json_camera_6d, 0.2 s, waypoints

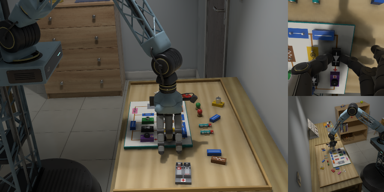R 92 138 1224, 6 90 43, -3 43 -90, 15, tips 0 -20 176, 30 95 176, 0 19 177, -30 108 170. Base. Camera 708, -6 -90 -43
{"arm": {"position": [0.092, 0.138, 1.224], "rotation": [0.998, -0.038, -0.051, -0.030, 0.432, -0.901], "gripper": 0.015, "thumb": [0.000, -0.020, 0.176], "index": [0.030, 0.095, 0.176], "middle": [0.000, 0.019, 0.177], "ring": [-0.030, 0.108, 0.170]}, "base": [0.000, 0.000, 0.000]}

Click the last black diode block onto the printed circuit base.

{"arm": {"position": [0.092, 0.138, 1.224], "rotation": [0.998, -0.038, -0.052, -0.030, 0.432, -0.901], "gripper": 0.002, "thumb": [0.000, -0.020, 0.175], "index": [0.030, 0.095, 0.176], "middle": [0.000, 0.018, 0.177], "ring": [-0.030, 0.108, 0.170]}, "base": [0.000, 0.000, 0.000]}
